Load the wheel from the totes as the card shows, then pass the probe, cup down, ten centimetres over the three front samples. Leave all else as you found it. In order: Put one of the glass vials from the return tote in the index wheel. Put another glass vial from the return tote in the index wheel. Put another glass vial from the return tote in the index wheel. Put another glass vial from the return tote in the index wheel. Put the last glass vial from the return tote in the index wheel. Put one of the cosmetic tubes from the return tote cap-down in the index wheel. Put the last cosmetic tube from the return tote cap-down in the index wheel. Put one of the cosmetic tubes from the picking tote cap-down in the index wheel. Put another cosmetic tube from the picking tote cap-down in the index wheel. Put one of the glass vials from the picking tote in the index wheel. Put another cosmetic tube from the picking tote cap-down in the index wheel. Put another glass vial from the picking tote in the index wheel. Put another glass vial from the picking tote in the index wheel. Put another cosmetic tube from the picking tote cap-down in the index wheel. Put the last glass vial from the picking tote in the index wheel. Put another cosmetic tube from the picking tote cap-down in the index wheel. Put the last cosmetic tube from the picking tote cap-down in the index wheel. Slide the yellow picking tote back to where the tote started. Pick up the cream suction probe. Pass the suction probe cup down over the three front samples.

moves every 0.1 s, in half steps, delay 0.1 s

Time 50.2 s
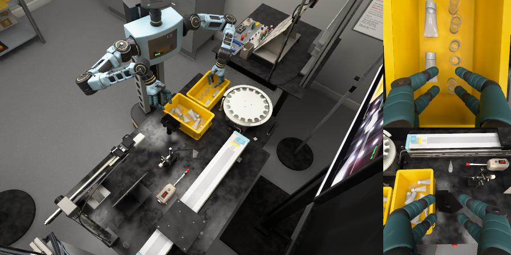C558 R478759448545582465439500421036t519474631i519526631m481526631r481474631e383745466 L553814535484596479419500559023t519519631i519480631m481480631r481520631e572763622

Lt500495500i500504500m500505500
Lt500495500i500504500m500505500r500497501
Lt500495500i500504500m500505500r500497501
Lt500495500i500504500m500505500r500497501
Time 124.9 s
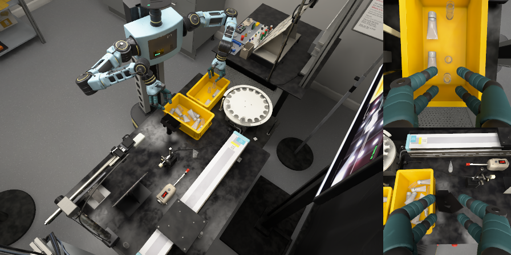C558 R478759448545582465439500421036t519474631i519526631m481526631r481474631e383745466 L552802537485597479419500559030t519523631i519477631m481478631r481522631e574753624

L497544501
L499544502
L499544502
L499546502
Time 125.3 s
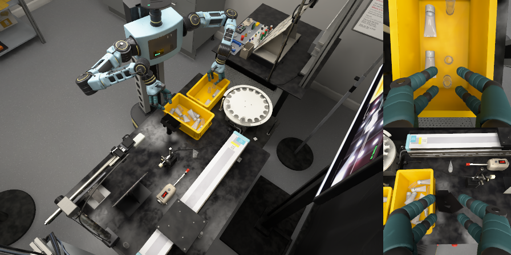C558 R478759448545582465439500421036t519474631i519526631m481526631r481474631e383745466 L552809537485597479419500559030t519523631i519477631m481478631r481522631e573754624

L497546501
L499540502
L499526502
hold
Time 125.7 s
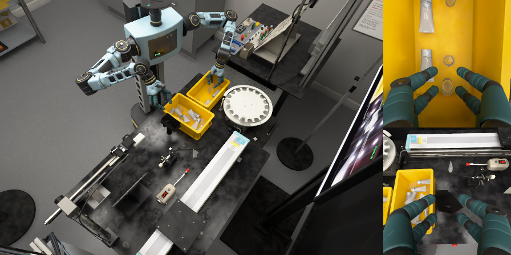C558 R478759448545582465439500421036t519474631i519526631m481526631r481474631e383745466 L552817537485597479420500559030t519523631i519477631m481478631r481522631e573756624

L499502502
Lt500495500i500506500m500505500r500496500
hold
Lt500495500r500496500
